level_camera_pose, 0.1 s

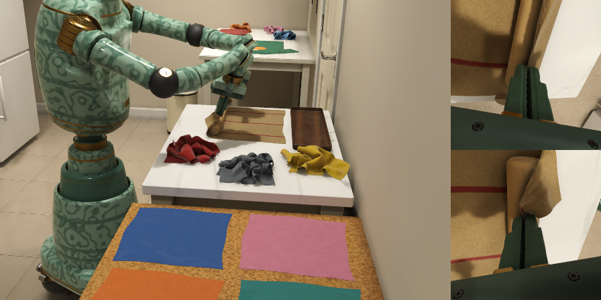R -10 562 1696, -31 94 12, -94 -28 -18, 2. L 13 562 1896, -32 95 4, -94 -33 9, 2. Base. Camera 1461, 1 38 92, 100 -2 0
R497640674469594512406472482002 L503640724468595504406467509002 B500500500

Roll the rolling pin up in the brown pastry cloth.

R498640674467593517409473469000 L504641724465594503407465509005
